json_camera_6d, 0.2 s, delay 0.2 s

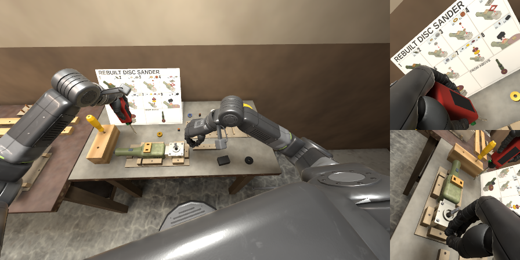R 0 56 562, 0 59 81, -98 -14 10, 0, tips 15 42 124, 24 53 125, 7 52 125, -9 41 64, -21 39 58. L -287 -73 559, 0 59 81, 11 80 -59, 36, tips 15 -21 124, 21 -71 126, 4 -71 125, -12 -70 121, -28 -67 109. Base. Head -17 53. Camera 641, 0 -59 -81
{"right": {"position": [0.000, 0.056, 0.562], "rotation": [-0.178, 0.798, -0.576, -0.984, -0.145, 0.103], "gripper": 0.000, "thumb": [0.015, 0.042, 0.124], "index": [0.024, 0.053, 0.125], "middle": [0.007, 0.052, 0.125], "ring": [-0.009, 0.041, 0.064], "little": [-0.021, 0.039, 0.058]}, "left": {"position": [-0.287, -0.073, 0.559], "rotation": [0.994, -0.087, 0.066, 0.109, 0.803, -0.586], "gripper": 0.036, "thumb": [0.015, -0.021, 0.124], "index": [0.021, -0.071, 0.126], "middle": [0.004, -0.071, 0.125], "ring": [-0.012, -0.070, 0.121], "little": [-0.028, -0.067, 0.109]}, "base": [0.000, 0.000, 0.000], "head": [-0.304, 0.933]}

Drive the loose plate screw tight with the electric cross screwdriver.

{"right": {"position": [0.048, 0.100, 0.590], "rotation": [0.357, 0.754, -0.552, -0.934, 0.287, -0.211], "gripper": 0.000, "thumb": [0.015, 0.044, 0.124], "index": [0.023, 0.052, 0.125], "middle": [0.007, 0.051, 0.124], "ring": [-0.010, 0.041, 0.064], "little": [-0.021, 0.039, 0.057]}, "left": {"position": [-0.287, -0.073, 0.558], "rotation": [0.994, -0.087, 0.067, 0.109, 0.803, -0.586], "gripper": 0.021, "thumb": [0.018, -0.058, 0.111], "index": [0.020, -0.051, 0.120], "middle": [0.004, -0.061, 0.122], "ring": [-0.012, -0.064, 0.119], "little": [-0.028, -0.067, 0.109]}, "base": [0.000, 0.000, 0.000], "head": [-0.303, 0.933]}
